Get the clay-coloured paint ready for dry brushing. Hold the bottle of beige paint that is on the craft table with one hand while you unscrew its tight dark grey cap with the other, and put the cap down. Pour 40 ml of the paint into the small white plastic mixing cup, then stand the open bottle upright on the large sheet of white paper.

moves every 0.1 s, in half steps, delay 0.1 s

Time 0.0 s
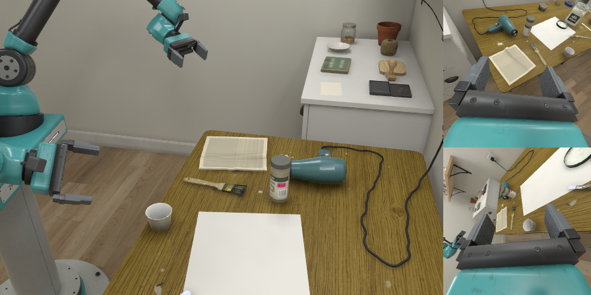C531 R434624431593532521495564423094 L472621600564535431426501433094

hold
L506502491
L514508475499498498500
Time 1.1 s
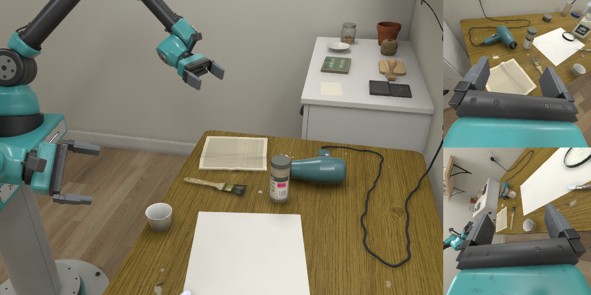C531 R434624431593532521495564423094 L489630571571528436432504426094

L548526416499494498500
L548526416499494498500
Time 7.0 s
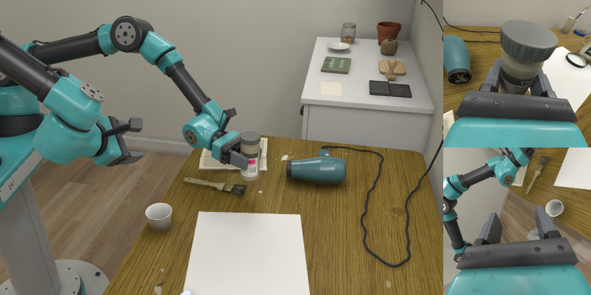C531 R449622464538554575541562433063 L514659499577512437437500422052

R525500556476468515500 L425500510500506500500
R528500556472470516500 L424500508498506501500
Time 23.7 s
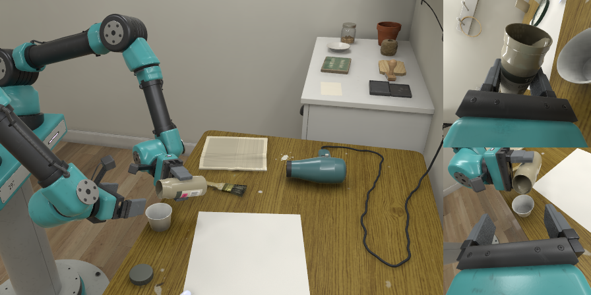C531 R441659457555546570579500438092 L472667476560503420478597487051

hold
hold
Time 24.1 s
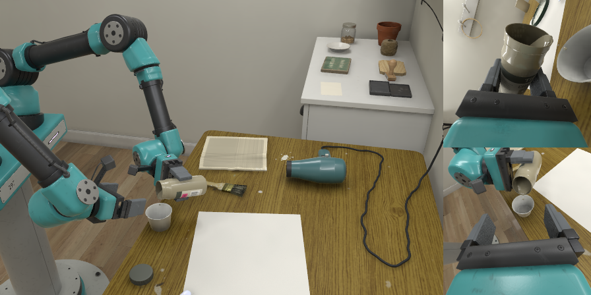C531 R441659457555546570579500438092 L472667476560503420480597489051

hold
L500500500500500497500
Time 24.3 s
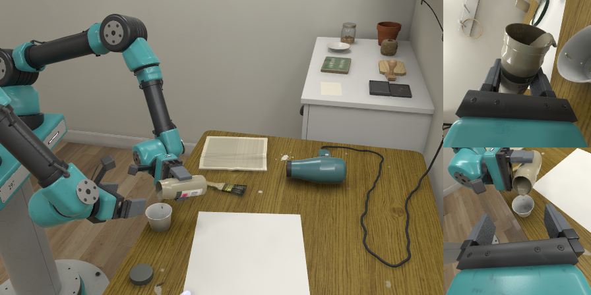C531 R441659457555546570579500438092 L472667476560503420480597489051

L500500500503500493500
L500500500503500493500
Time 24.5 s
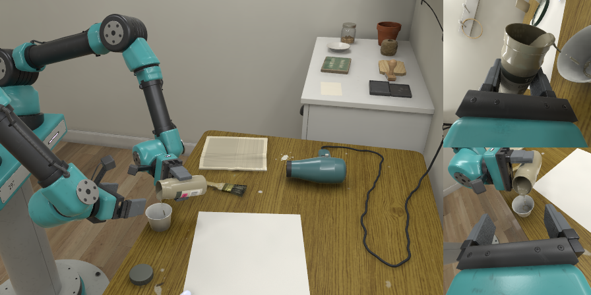C531 R441659457555546570579500438092 L472667476560502420482598489051

L500498500504500495500
hold
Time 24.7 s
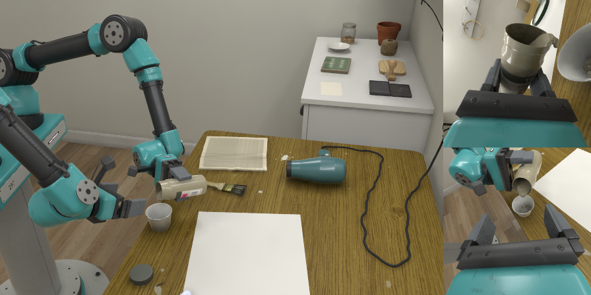C531 R441659457555546570579500438092 L472667476560502420484598490051

hold
hold
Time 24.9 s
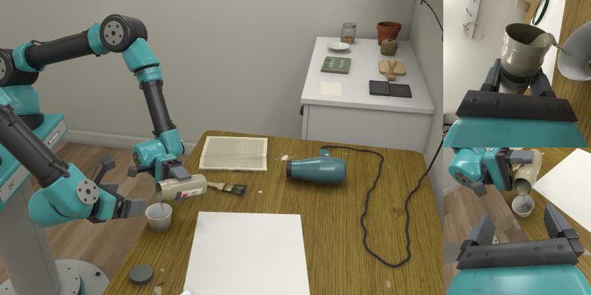C531 R441659457555546570579500438092 L472666476560502420485598491051

hold
L500500500500500497500
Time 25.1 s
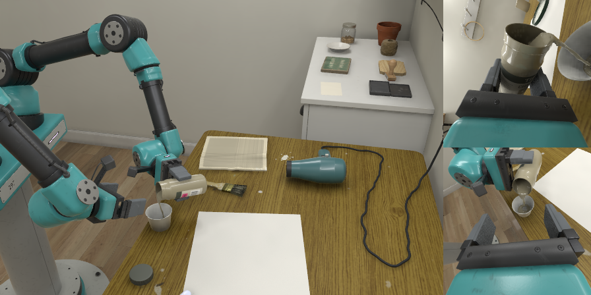C531 R441659457555546570579500438092 L472666476560502420485598491051

hold
L498500501500500497500
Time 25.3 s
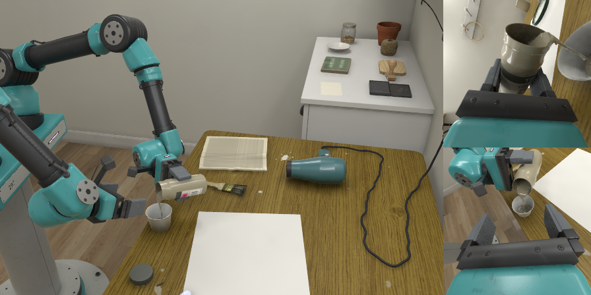C531 R441659457555546570579500438092 L472666476560502420486599492051

L497500500502500496500
hold
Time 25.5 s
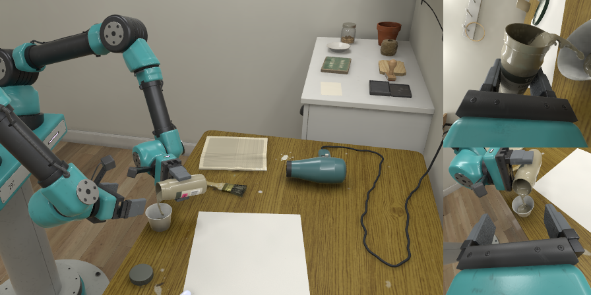C531 R441659457555546570579500438092 L472667476560501420487599492051

hold
hold
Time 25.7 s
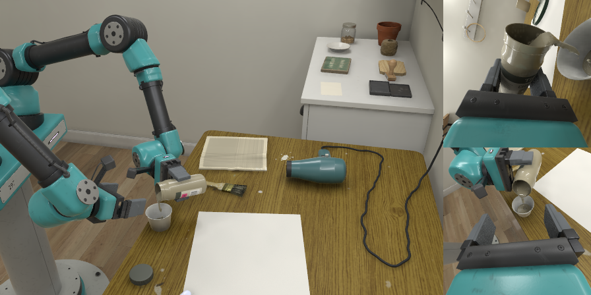C531 R441659457555546570579500438092 L471667476560502420488599493051

hold
L500500500502500499500
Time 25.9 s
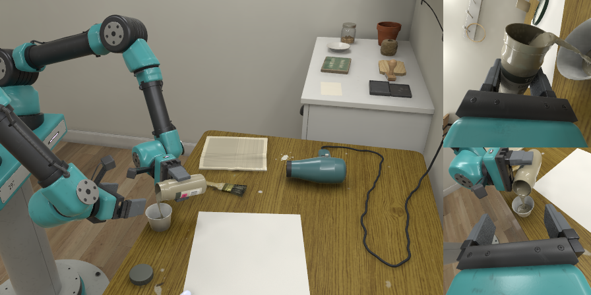C531 R441659457555546570579500438092 L471667476560502420488599493051

L500500500502500496500
hold
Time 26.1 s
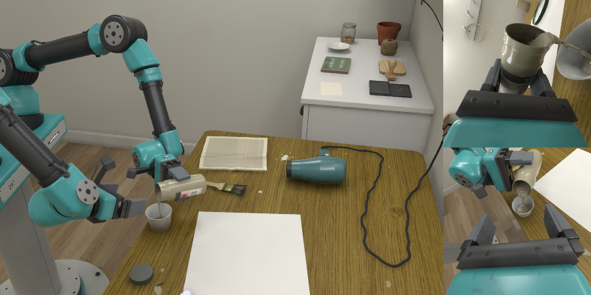C531 R441659457555546570579500438092 L471667476560502420488599493051

hold
hold
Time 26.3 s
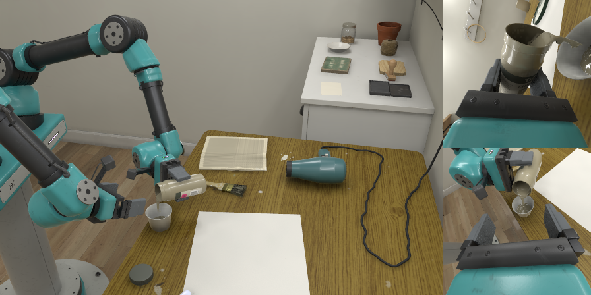C531 R441659457555546570579500438092 L471667476560501420489599494051

L500500500502500499500
hold
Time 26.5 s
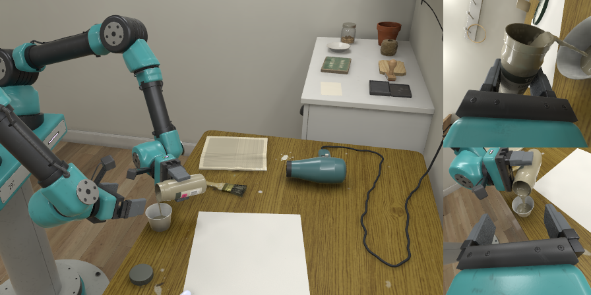C531 R441659457555546570579500438092 L471667476560501420489599494051

L500500500500500497500
hold
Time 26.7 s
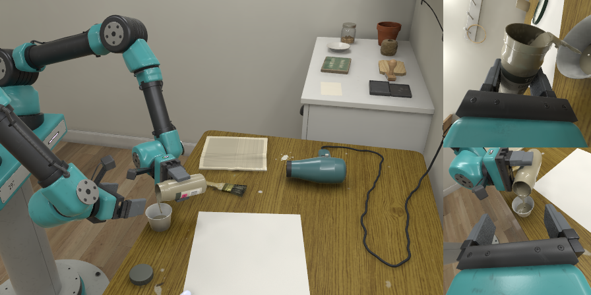C531 R441659457555546570579500438092 L471667476560502420490599494051

hold
hold
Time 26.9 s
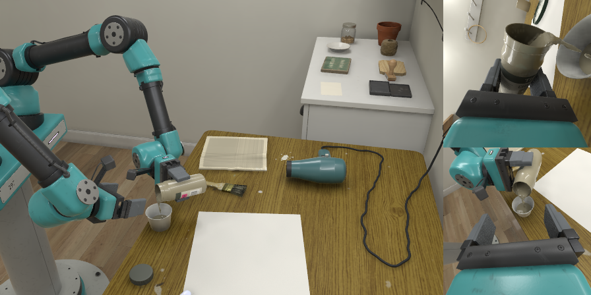C531 R441659457555546570579500438092 L471667476560501420491599494051

L500500500502500499500
hold
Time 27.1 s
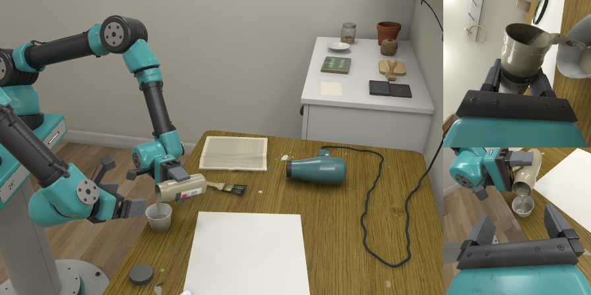C531 R441659457555546570579500438092 L471667476560501420491599494051

L500500500500500497500
L499500498500500497500
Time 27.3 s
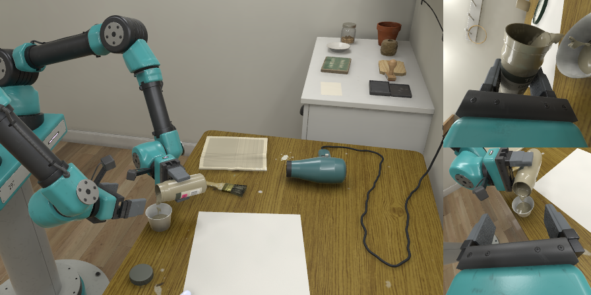C531 R441659457555546570579500438092 L471667476560501420491599495051

L500500500502500499500
L500500500
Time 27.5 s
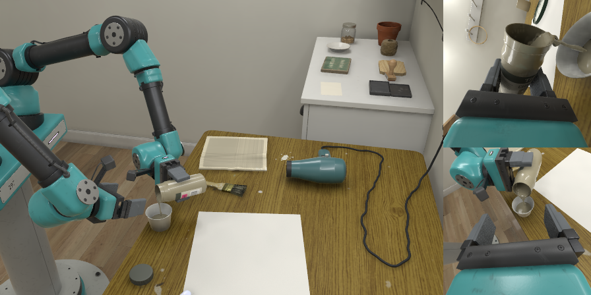C531 R441659457555546570579500438092 L471667476560501420492600495051

hold
hold
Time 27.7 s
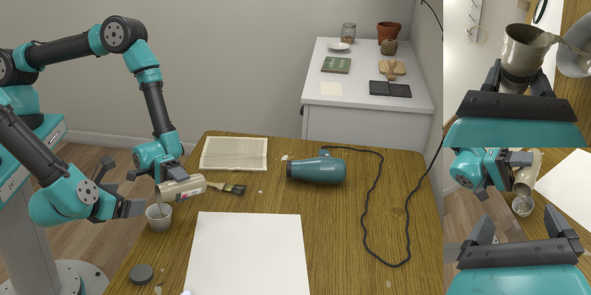C531 R441659457555546570579500438092 L471667476560501420492600496051

hold
hold
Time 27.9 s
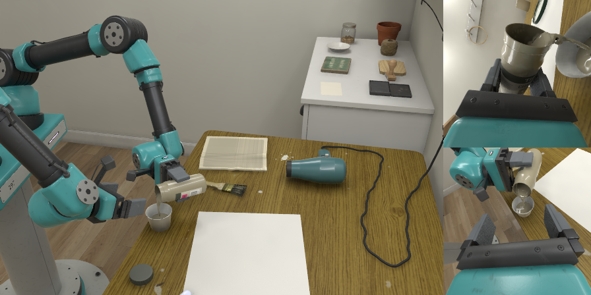C531 R441659457555546570579500438092 L471667476560501420492600496051

hold
hold
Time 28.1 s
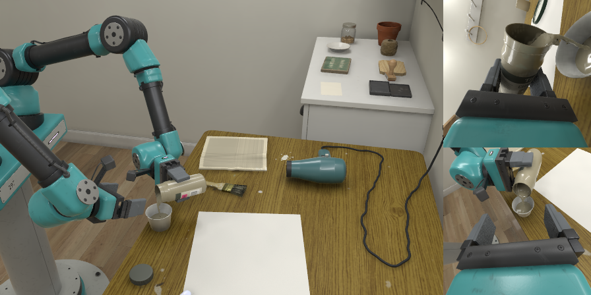C531 R441659457555546570579500438092 L471667476560501420492600496051

L500500500498500501500
L501500502492500513500
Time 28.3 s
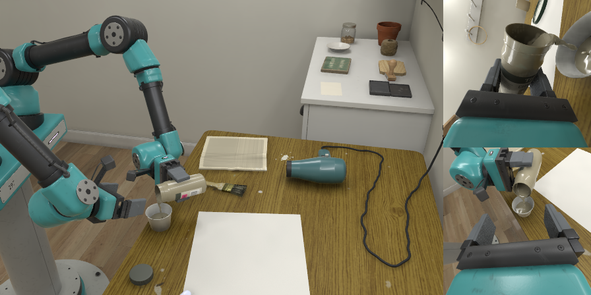C531 R441659457555546570579500438092 L471667476560501420492600496051

L503498500484500526500
L503498500482500530500
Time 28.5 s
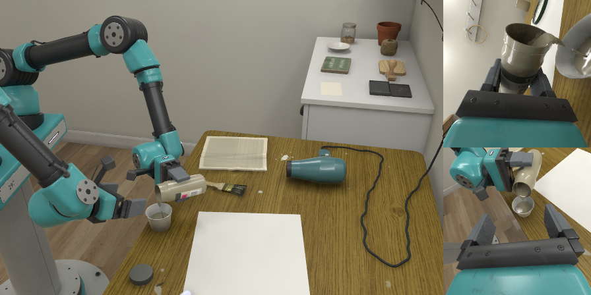C531 R441659457555546570579500438092 L472667476560502420485599492051

L501498502482500530500
L500494500482500533500
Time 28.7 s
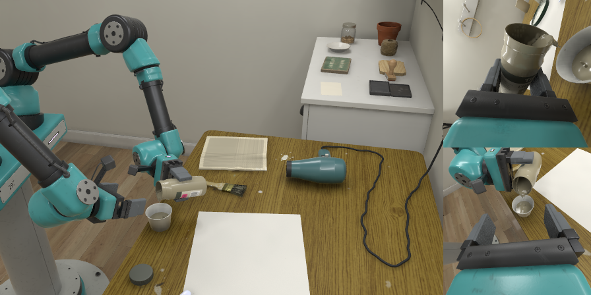C531 R441659457555546570579500438092 L472667476560503420477596486051

L499490498482500533500
L496484498482500530500
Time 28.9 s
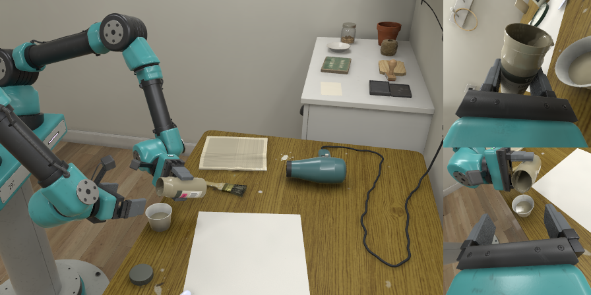C531 R441659457555546570579500438092 L472666476559505419462590478051

L493478497482500530500
L495474496481500531500
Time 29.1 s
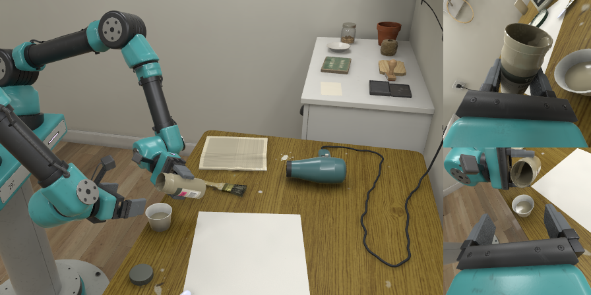C531 R441659457555546570579500438092 L471665476559506419454585474051

L501474494482500530500
L507478490481498531500
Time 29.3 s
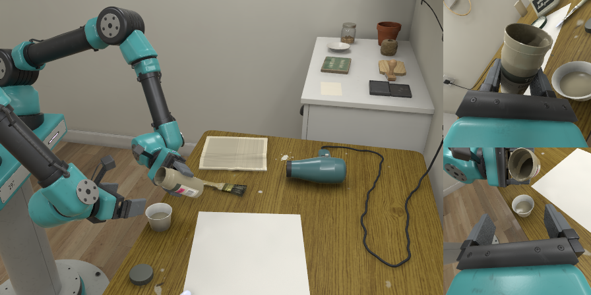C531 R441659457555546570579500438092 L471661475558508419442574466051

L518482487481496531500
L533488481481494528500
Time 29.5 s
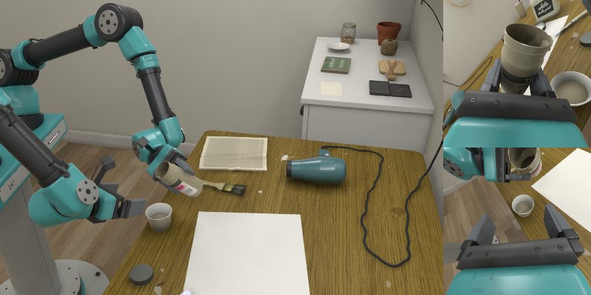C531 R441659457555546570579500438092 L472659474557509419434564461051

L547492476480494527500
L556498472480492527500
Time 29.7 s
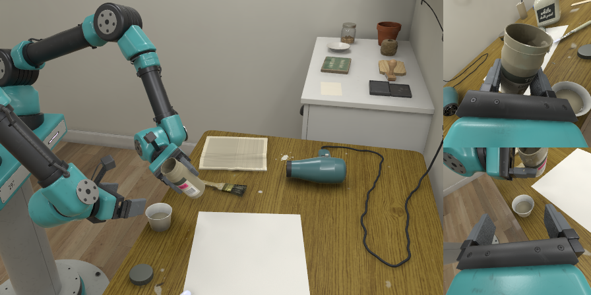C531 R441659457555546570579500438092 L475658472558509419430556456051

L563500471481490528500
L567502469479488530500
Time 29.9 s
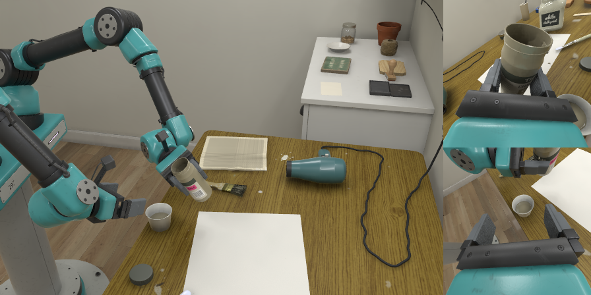C531 R441659457555546570579500438092 L481658469559509420426545450051

L567502469480488527500
L568506468480488527500
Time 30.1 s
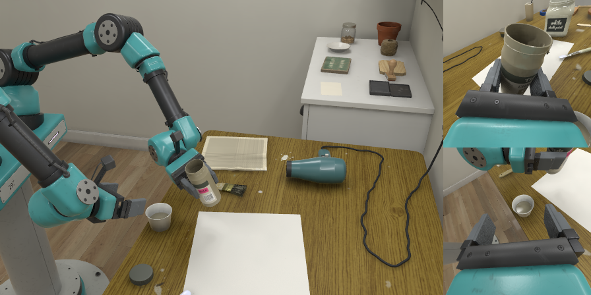C531 R441659457555546570579500438092 L490658465562510422423529443051

L567510469480490527500
L559526472482490526500
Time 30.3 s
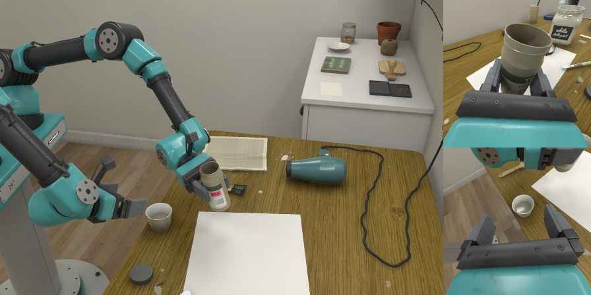C531 R441659457555546570579500438092 L496659462564511424423519439051

L550542476485490521500
L528558487491494511500
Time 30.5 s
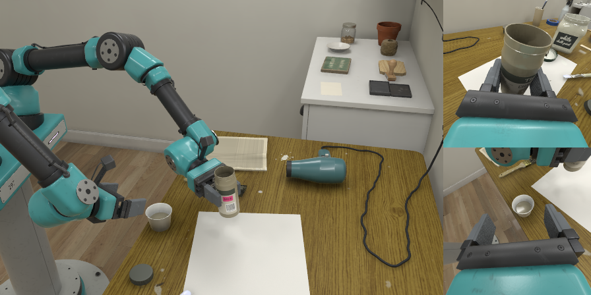C531 R441659457555546570579500438092 L504662458565512425425504434051

L510562497
L501552502
